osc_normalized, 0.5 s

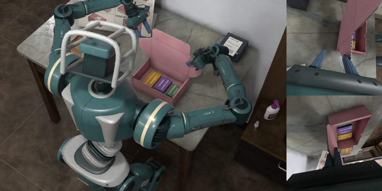R 512 -111 178, 3 63 -77, -100 4 0, 2. L 548 161 181, -3 -54 -84, -100 4 0, 55. Base. Camera -570 -594 1569, 48 33 -82, 55 -83 -1

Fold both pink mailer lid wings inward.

[0.000, 0.000, 0.000, 0.000, 0.000, 0.000, 1.00, -0.233, -0.253, 0.027, -0.348, 0.014, -0.003, 0.09, 0.000, 0.000, 0.000]
